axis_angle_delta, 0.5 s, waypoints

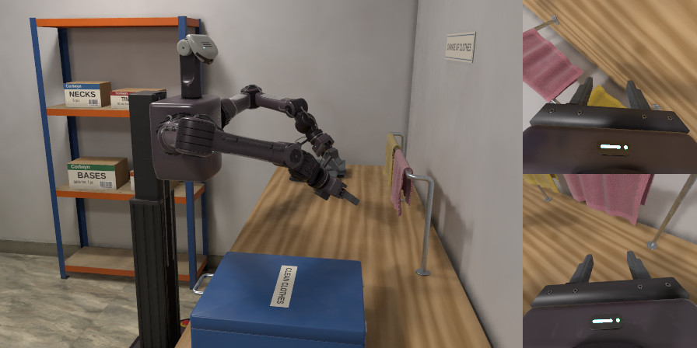R 601 -145 211, 65 50 -57, 60 -80 0, 60. L 553 240 223, 64 -29 -72, -25 81 -54, 60. Base. Camera 599 -1599 674, -18 95 -26, 98 18 0

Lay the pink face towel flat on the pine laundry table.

right position: 2.7 -2.3 -0.1; rotation: 0.62 -0.71 0.32 7.0
left position: 5.2 -2.8 -0.6; rotation: 0.37 -0.64 -0.67 32.6
base: 0.0 0.0 0.0
